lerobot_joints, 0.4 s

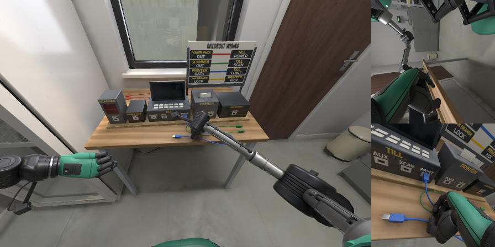R joints 48 25 -51 93 13 -82 74, 588 -103 805, 6 13 -99, 91 -41 0, 4, tips 18 33 106, 18 61 108, 7 43 74, -10 41 66, -22 39 59. L joints 62 95 -82 122 -34 31 32, 419 245 873, 71 -25 -65, 34 94 0, 17, tips 15 -24 124, 15 -69 125, 6 -44 74, -10 -40 66, -22 -39 60. Torso joints 235. Base. Head -6 34. Camera 147 -9 1292, 74 -8 -67, -10 -99 1
{"right_j1.pos": 48.2, "right_j2.pos": 25.3, "right_j3.pos": -51.4, "right_j4.pos": 93.0, "right_j5.pos": 13.1, "right_j6.pos": -82.0, "right_j7.pos": 74.1, "right_grip.pos": 4, "right_thumb_x.pos": 17.7, "right_thumb_y.pos": 33.1, "right_thumb_z.pos": 106.5, "right_index_x.pos": 18.4, "right_index_y.pos": 60.7, "right_index_z.pos": 108.1, "right_middle_x.pos": 6.6, "right_middle_y.pos": 43.4, "right_middle_z.pos": 74.5, "right_ring_x.pos": -10.0, "right_ring_y.pos": 40.5, "right_ring_z.pos": 66.3, "right_little_x.pos": -21.6, "right_little_y.pos": 39.2, "right_little_z.pos": 59.5, "left_j1.pos": 62.4, "left_j2.pos": 94.9, "left_j3.pos": -81.9, "left_j4.pos": 122.3, "left_j5.pos": -34.2, "left_j6.pos": 30.9, "left_j7.pos": 32.4, "left_grip.pos": 18, "left_thumb_x.pos": 14.8, "left_thumb_y.pos": -24.1, "left_thumb_z.pos": 124.1, "left_index_x.pos": 14.9, "left_index_y.pos": -69.1, "left_index_z.pos": 125.0, "left_middle_x.pos": 6.1, "left_middle_y.pos": -43.8, "left_middle_z.pos": 74.4, "left_ring_x.pos": -10.1, "left_ring_y.pos": -40.2, "left_ring_z.pos": 66.1, "left_little_x.pos": -21.7, "left_little_y.pos": -39.1, "left_little_z.pos": 59.6, "t1.pos": 234.7, "forward.pos": 0.0, "left.pos": 0.0, "turn_left.pos": 0.0, "pan.pos": -5.8, "tilt.pos": 34.5}

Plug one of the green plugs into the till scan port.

{"right_j1.pos": 48.0, "right_j2.pos": 25.1, "right_j3.pos": -51.4, "right_j4.pos": 91.4, "right_j5.pos": 12.9, "right_j6.pos": -80.5, "right_j7.pos": 73.9, "right_grip.pos": 4, "right_thumb_x.pos": 17.9, "right_thumb_y.pos": 33.4, "right_thumb_z.pos": 107.1, "right_index_x.pos": 18.3, "right_index_y.pos": 60.8, "right_index_z.pos": 108.1, "right_middle_x.pos": 6.6, "right_middle_y.pos": 43.4, "right_middle_z.pos": 74.6, "right_ring_x.pos": -10.0, "right_ring_y.pos": 40.6, "right_ring_z.pos": 66.4, "right_little_x.pos": -21.2, "right_little_y.pos": 38.5, "right_little_z.pos": 59.5, "left_j1.pos": 62.4, "left_j2.pos": 94.9, "left_j3.pos": -81.9, "left_j4.pos": 122.3, "left_j5.pos": -34.1, "left_j6.pos": 30.9, "left_j7.pos": 32.4, "left_grip.pos": 18, "left_thumb_x.pos": 14.5, "left_thumb_y.pos": -24.3, "left_thumb_z.pos": 124.1, "left_index_x.pos": 14.5, "left_index_y.pos": -69.5, "left_index_z.pos": 125.0, "left_middle_x.pos": 6.1, "left_middle_y.pos": -43.8, "left_middle_z.pos": 74.4, "left_ring_x.pos": -10.1, "left_ring_y.pos": -40.2, "left_ring_z.pos": 66.5, "left_little_x.pos": -21.2, "left_little_y.pos": -39.1, "left_little_z.pos": 60.3, "t1.pos": 234.7, "forward.pos": 0.1, "left.pos": 0.0, "turn_left.pos": 0.0, "pan.pos": -5.8, "tilt.pos": 34.5}
